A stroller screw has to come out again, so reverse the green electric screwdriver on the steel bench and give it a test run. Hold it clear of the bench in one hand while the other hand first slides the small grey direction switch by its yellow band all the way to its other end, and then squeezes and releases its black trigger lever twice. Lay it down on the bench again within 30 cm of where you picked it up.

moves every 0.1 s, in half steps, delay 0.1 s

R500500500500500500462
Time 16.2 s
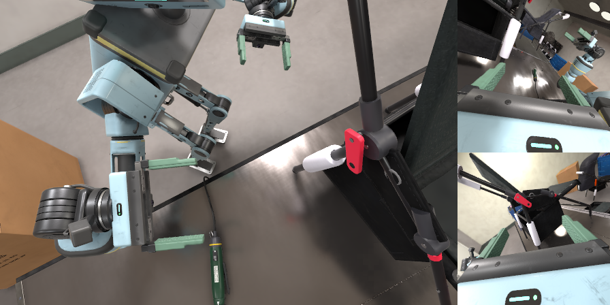C568 R470602271599508509507529405110e405674267 L502638361503507400407464495110e523683471

R499506499501502501500
R500516497503506506500
R500532494506514511500
R497548492508520518500
R497560489509526522500
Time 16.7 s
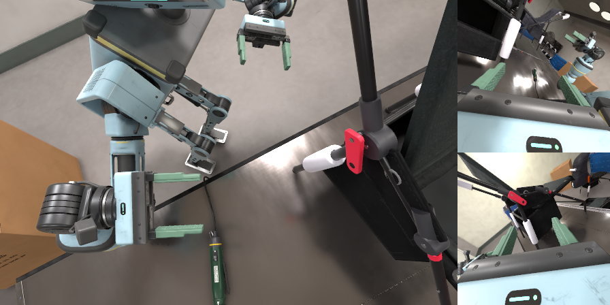C568 R470607270599513503498532405072e404675267 L502638361503507400407464495110e523683471

R495566487512528525500
R495568487512528525500
R494568486512528525500
R492568488512528525500
R492568488512528525500e466496504
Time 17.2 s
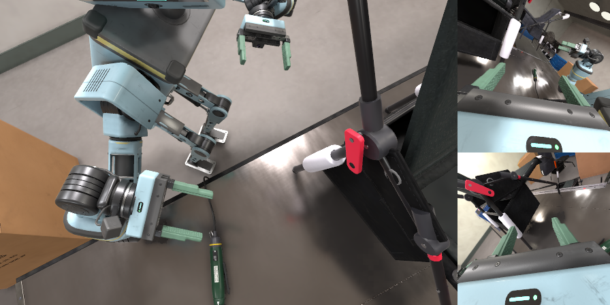C568 R468625267592535480467539414072e398679269 L502638361503507400407464495110e523683471

R494568489512530525500e458488502
R493568490511530526500e449480499
R493568490511528526500e455476499
R491566489512528525500e457472499
R490566491512528525500e465470497
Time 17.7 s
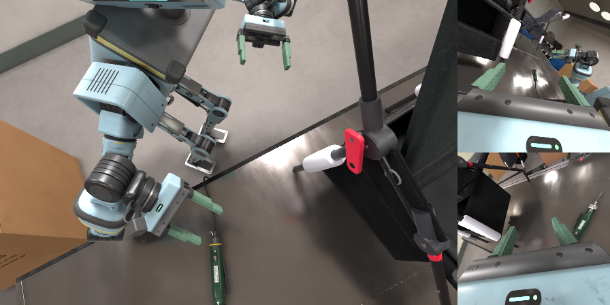C568 R466643264573558463437536431072e387676269 L502638361503507400407464495110e523683471

R488568492512528525500e473468497
R488566492512528525500e473460494
R490564491511528524500e481458494
R488566492512528525500
R488566492512530525500
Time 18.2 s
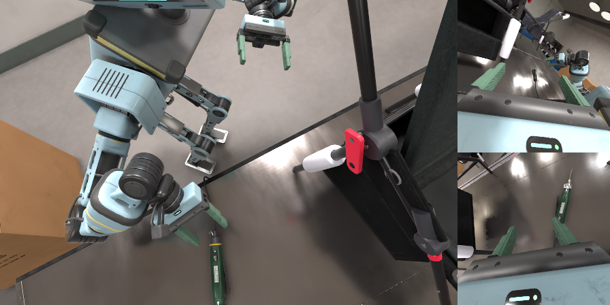C568 R463661261546576454414525455072e379667268 L502638361503507400407464495110e523683471

R490566493512530525500
R488564495512528525500
R487566493512528522500
R488572492512528522500
R491574486509522519500
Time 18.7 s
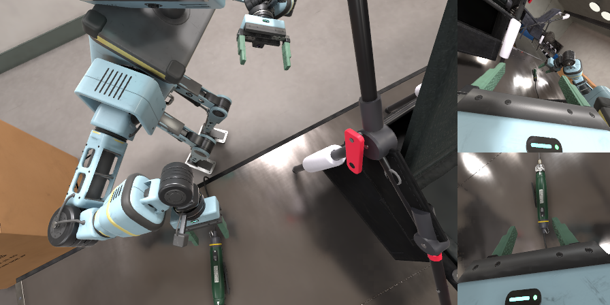C568 R460679259515588455402508482072e380654265 L502638361503507400407464494110e523683471

R495568479506514514500
R496552480503508506500
R498532487
R501516496
R501504499
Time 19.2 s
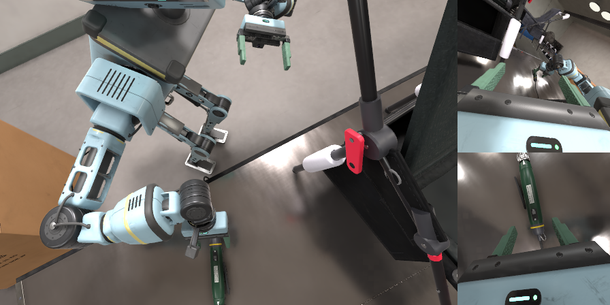C568 R459692255503591458400500492072e381648265 L502638361503507400407464495110e523683471

hold
hold
R498512496
R497530492
R496548483
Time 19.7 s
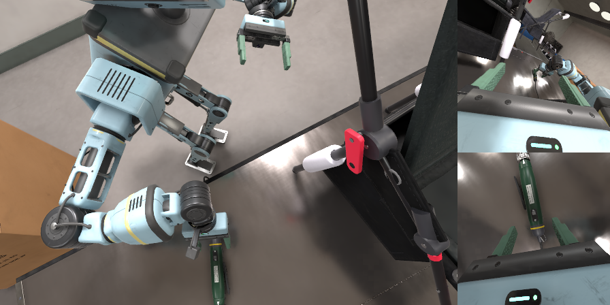C568 R459694255504591458400500492072e381649265 L502638361503507400407464495110e523683471

R496556478
R498554479
R501540482
R501526487
R500518492
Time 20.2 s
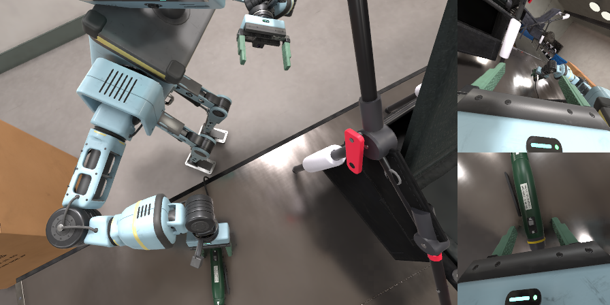C568 R459707250504591458400500492072e380654266 L502638361503507400407464495110e523683472

R501508496
hold
R500500500
R500500500500500500460
R500500500500500500460
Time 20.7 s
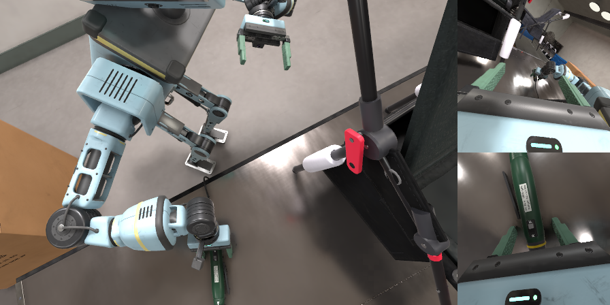C568 R459708249504591458400501492072e380654266 L502638361503507400407464495110e523683472

R500500500500502500460
R500500500500500500470
hold
R500500500500500500500
hold
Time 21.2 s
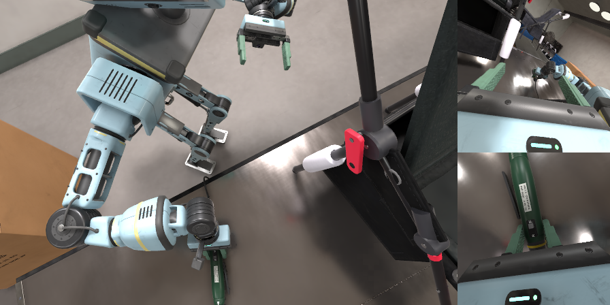C568 R459708249504591458400501492037e380654266 L502638361503507400407464495110e523683472

hold
R500484500
R499464501
R502434507500496500500
R502410521501492501500
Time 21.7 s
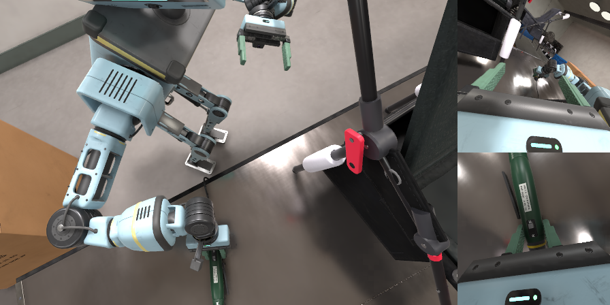C568 R458704249503591459400500492037e380655266 L502638361503507400407464495110e523683472

R500412547506482500500
R499426572511470500500
R498438585513464501500
R498444582511466502500
R498464552507478501500 Le514468521
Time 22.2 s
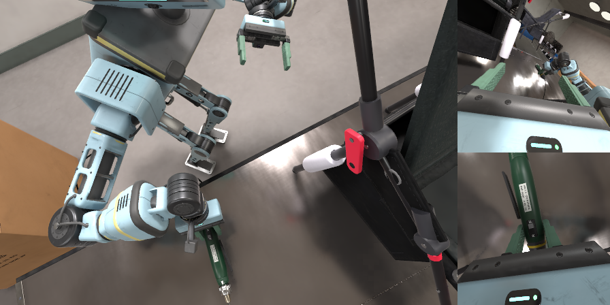C568 R458686263510594468404501473037e380655266 L502638361503507400407464495110e523683472

Le524438539
Le524422541
R500498500 Le520424537
L499500501e515424533
Le511426529
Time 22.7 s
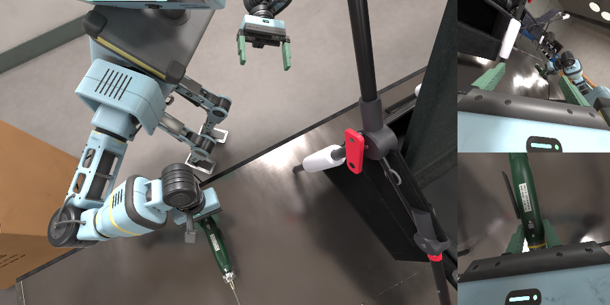C568 R458682269512595473407501464037e380654265 L502638361504506400407464494110e528669479

L500500500e507428522
Le505432521
Le502434515
Le499434513
Le498436511
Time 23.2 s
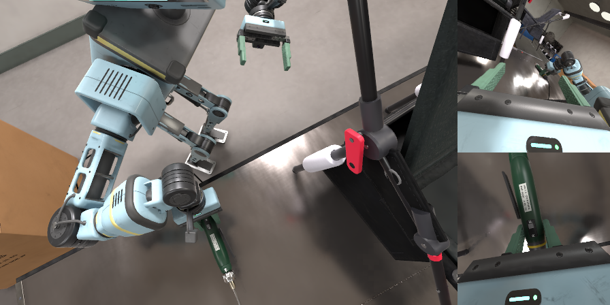C568 R458682269512595472407501464037e380654265 L502638361503506400407465495110e530650486

Le496440510
R501496501497500500500 L500500500501500501500e495438506
Le493442502
R500496500 Le493448505
Le490446502
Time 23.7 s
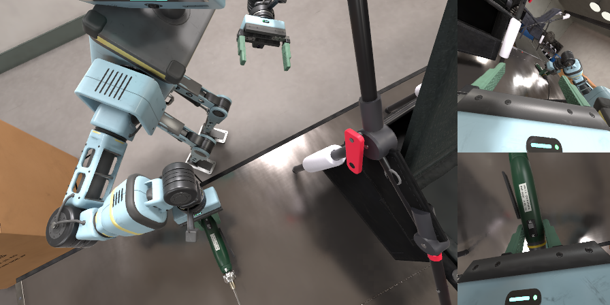C568 R458682269512595472407501464037e380653265 L502638361503507400407464495110e529634488

R500496500499500499500 Le489444500
Le487444499
Le487448499
Le486450495
R499490513500496500500 L500502500500500500460e487456493
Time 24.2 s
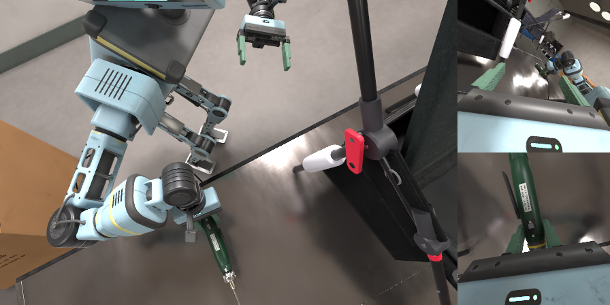C568 R458682269512595472407501464037e380653265 L502638361503507400407464495110e525620488

R498472544506482500500 L500504497500504497460e493476496
R497452574510470501500 L501504496503512494460e499498504
R498444588512464505500 L504506496507522490460
R498444588512464505500 L504510493508528486460
R496448586512464505500 L504512493509532481460
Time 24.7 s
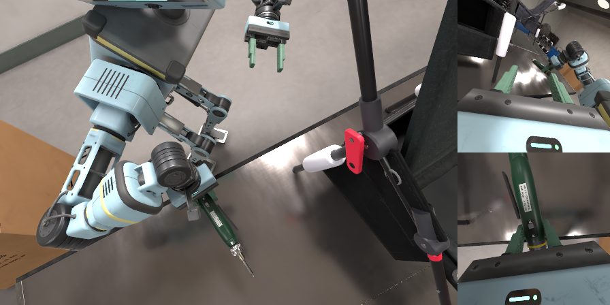C568 R457673284514597482417502444037e382645264 L502639360492510401405470504057e524616488

R498448588510464507500 L504514493509534481460
R499450589510462507500e518402513 L507514493509534481465
R501454588509462505500 L507514493511532483500
R502458586507462507500 L505514491509534481500
R504462588506462505500 L504514493509534481500
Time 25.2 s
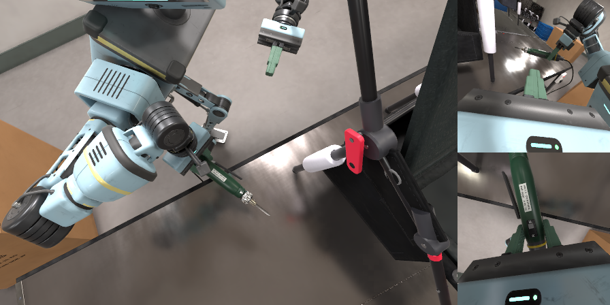C568 R456661307511599496441504420037e385621267 L504643358466523409406484531000e527624486

R508468589504462504500 L507514495509534481500
R515476584503462503500 L505514494511534483500
R523486578501462499500 L505516494511532483500
R534496575500462494500 L508516494509532481500
R548508569498462490500 L510514495509534481500
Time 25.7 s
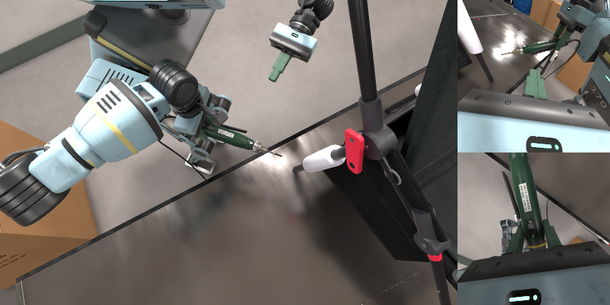C568 R459656327508600501469504405037e396598276 L505647356447537424417494555000e530628475

R560518558497464486500e573464527 L510514495511534483500
R570528548496466480500e573478521 L510516495511532483500
R577538541498468476500e569484520 L508516494509532481500
R581544536498470473500 L508514497509534481500
R580548531499472472500e572516501 L511516497509534481500
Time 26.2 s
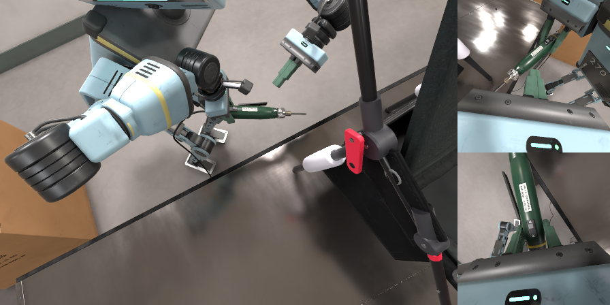C568 R476664342522598503504502400037e415588284 L508651355434555449439501579000e531627460

R582550526502472472500e577550479 L513518495509534481500
R579550524505472472500e572564472 L507524493511532483500
R570546521506476473500e560568474 L495540490509526484500
R556538519503480476500e545556481 L486552492505520488500
R540526513502488483500e528534490 L483548495503512494500
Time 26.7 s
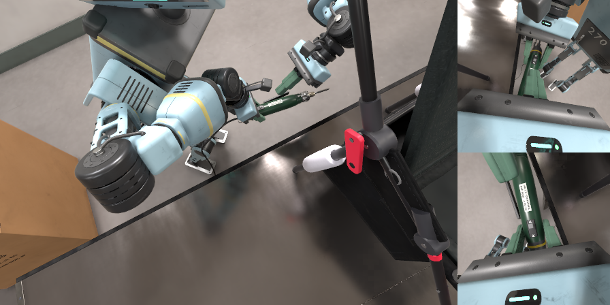C568 R496677349542590513528500404037e435599281 L510659353433569474464500593000e529625444

R524514506502492489500e514516497 L486534495
R511504502 L490520496
L493510499
hold
hold
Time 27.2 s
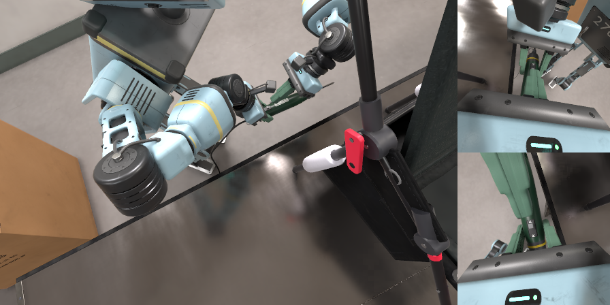C568 R500680350547587516533499406037e439604280 L507665352433570477467500595000e529628441

hold
R500496500503500497500
hold
hold
L500500500
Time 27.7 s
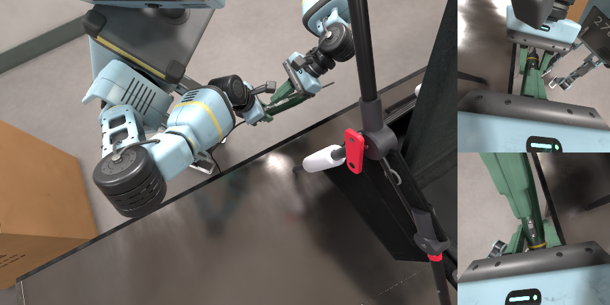C568 R501680350547587517533500406037e439604280 L507665352433570476467500594000e529628441

hold
hold
L507510501
L513518501
L501520499499500501500
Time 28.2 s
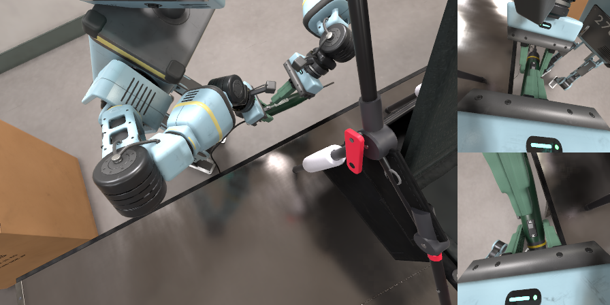C568 R500680350547587517533500406037e439604280 L508667353433570476467500594000e529629441

L483514495
L474508493
L476502491
L476502491
L477502492
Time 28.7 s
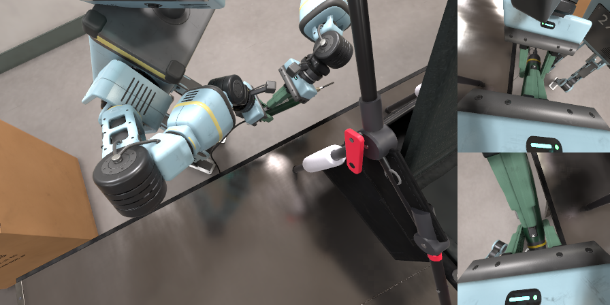C568 R501680350547587517533500406037e439604280 L504669351432570476467501594000e529631440

L481500494
L484498496500500500500
L503492503500500500500
L527486512501502496540
L559492522505500483540e496470507
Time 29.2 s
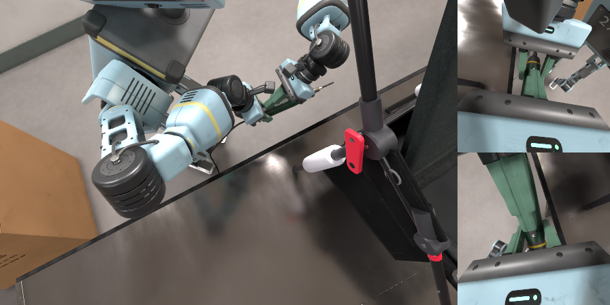C568 R500680350547587517533500406037e438604279 L503669351434571476467501594000e529630440

L578500528510500471540
L579506529513500466540
L570508527511500467540
L553506519509500473532
L534504513506500481500
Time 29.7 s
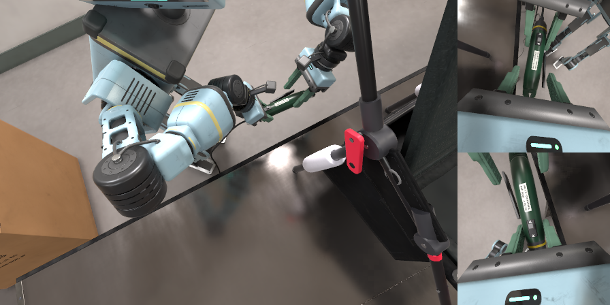C568 R501680350547587517533500406037e439604280 L520669357452586483467500594057e527622441

L516502506
hold
hold
hold
L493496496499500504460
L484492494496500510460
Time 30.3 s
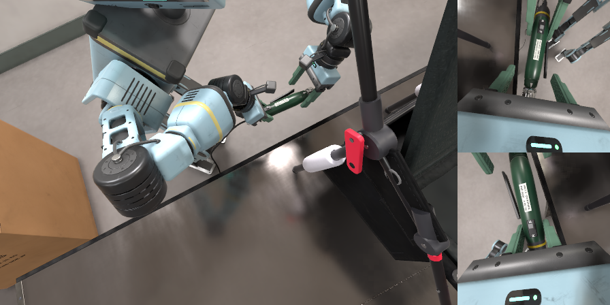C568 R501680350547587517533500406037e439604280 L525669359459590485467500594074e527620441

L471488490492500520460
L460482487491500527460
L454480485490500532460
L453482484490500532500
L458492486493498526500e506522500
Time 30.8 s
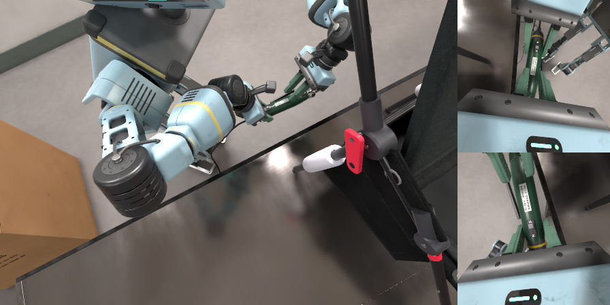C568 R501680350547587517533500406037e439604280 L518666356446582480467500594020e528625442

L467502489496500516500e501512499
L479504494498500509500
L488504495
hold
hold
